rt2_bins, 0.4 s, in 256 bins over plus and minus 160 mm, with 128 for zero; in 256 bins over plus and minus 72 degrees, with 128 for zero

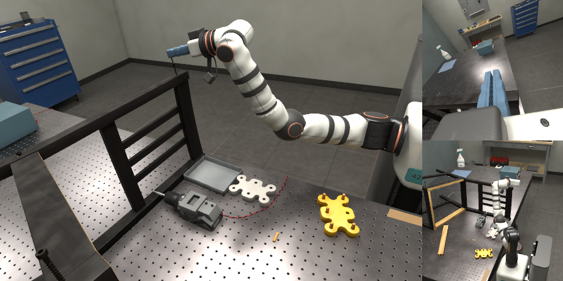R 258 -704 394, 7 -97 -24, -100 -7 -4, 3. Camera 876 -182 627, -68 -47 -56, -51 86 -10

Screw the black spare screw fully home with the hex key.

0 124 125 129 122 119 196 255
